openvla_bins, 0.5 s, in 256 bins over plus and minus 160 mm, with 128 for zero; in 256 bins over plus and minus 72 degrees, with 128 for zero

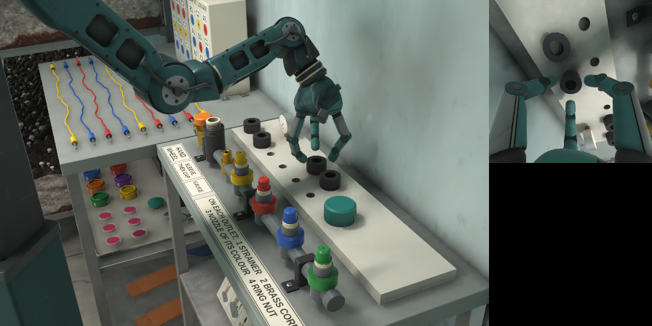R 150 -24 1145, 5 88 48, -86 -21 47, 51, tips 0 -34 153, 29 17 152, -29 17 152. Base. Camera 1468, -5 -87 -48

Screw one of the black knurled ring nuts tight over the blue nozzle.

128 141 135 128 128 128 88 128 128 128 128 128 128 128 128 128 128 128 128
